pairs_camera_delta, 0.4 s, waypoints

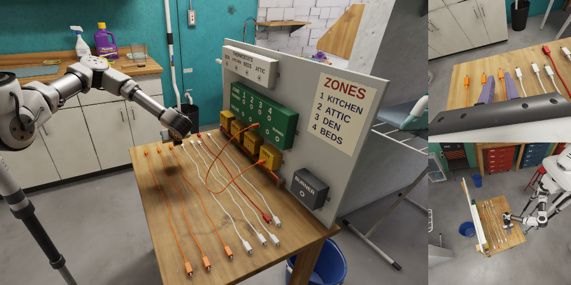R -183 -17 1005, -31 17 94, 92 -22 34, 22. Base. Camera 585, 0 -85 -52

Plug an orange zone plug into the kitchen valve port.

position x=-17 y=+34 z=+62 rotation rx=-0.1 ry=-0.5 rz=+0.4 | base forward=+0 left=+0 turn_left=+0.0
